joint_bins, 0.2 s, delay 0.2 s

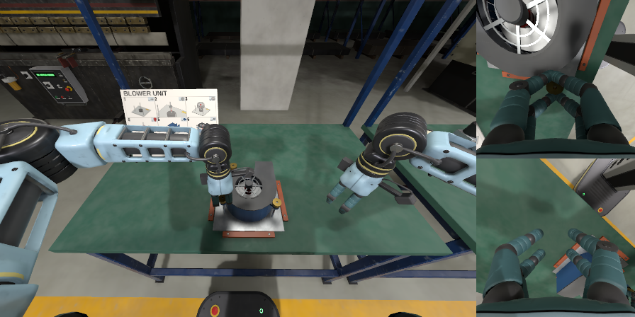R joints 85 80 -77 131 -85 97 104, 359 -289 154, 0 0 -100, -60 80 0, 35, tips 18 -26 131, 19 26 131, -19 25 131, -19 -25 131. L joints 97 29 -99 113 -86 83 -89, 388 48 109, 0 0 -100, -99 -15 0, 0, tips 19 -1 127, 19 -7 131, -19 -3 130, -19 4 130. Torso joints 699. Base. Head 0 46. Camera 133 -2 551, 70 0 -72, 0 -100 0

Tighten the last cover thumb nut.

128 128 128 128 128 128 128 80 128 128 128 128 128 128 128 128 128 128 128 128 127 128 129 128 127 129 39 1 128 145 139 128 111 147 128 109 149 128 146 148 128 128 128 128 128 128
